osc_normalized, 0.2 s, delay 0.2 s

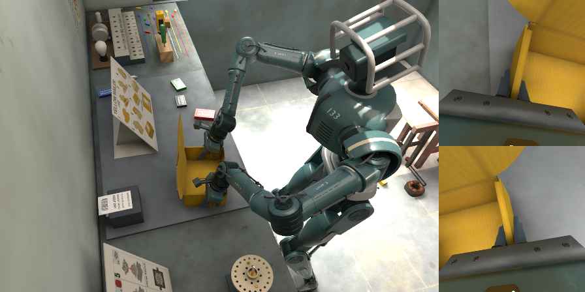R 532 -102 42, 47 -1 -88, -4 -100 0, 9. L 533 123 34, 42 -1 -91, -2 -100 0, 10. Base. Camera 545 847 1148, -6 -67 -74, -100 7 2

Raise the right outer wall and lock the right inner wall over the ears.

[-0.001, 0.001, -0.021, -0.005, 0.002, 0.010, 0.83, 0.000, 0.000, 0.000, 0.000, 0.000, 0.000, 0.83, 0.000, 0.000, 0.000]
